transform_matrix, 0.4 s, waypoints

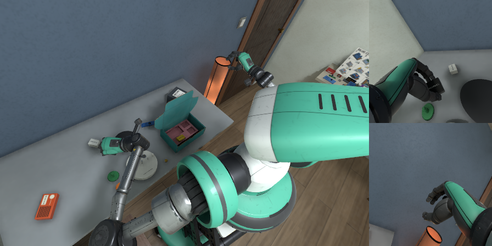R 544 -301 404, 81 15 -56, 55 10 83, 28, tips 14 16 124, 21 58 125, 4 59 125, -10 40 66, -21 39 60. L 424 406 135, 31 19 -93, -40 -86 -30, 37, tips 17 -2 125, 21 -54 124, 5 -54 123, -10 -40 67, -21 -38 61. Base. Camera -63 390 904, 49 -40 -78, -47 -87 15
right matrix: -0.180 0.554 0.813 0.544 0.984 0.104 0.147 -0.301 -0.003 0.826 -0.564 0.404; gripper: 0.028; thumb: 0.014 0.016 0.124; index: 0.021 0.058 0.125; middle: 0.004 0.059 0.125; ring: -0.010 0.040 0.066; little: -0.021 0.039 0.060
left matrix: 0.864 -0.401 0.305 0.424 -0.467 -0.864 0.187 0.406 0.189 -0.304 -0.934 0.135; gripper: 0.037; thumb: 0.017 -0.002 0.125; index: 0.021 -0.054 0.124; middle: 0.005 -0.054 0.123; ring: -0.010 -0.040 0.067; little: -0.021 -0.038 0.061
base: 0.000 0.000 0.000

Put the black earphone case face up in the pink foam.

right matrix: -0.180 0.554 0.813 0.544 0.984 0.104 0.147 -0.301 -0.003 0.826 -0.564 0.403; thumb: 0.015 0.016 0.124
left matrix: 0.740 -0.604 0.297 0.406 -0.650 -0.755 0.084 0.260 0.173 -0.255 -0.951 0.151; gripper: 0.022; thumb: 0.016 -0.007 0.125; index: 0.021 -0.052 0.123; middle: 0.005 -0.051 0.121
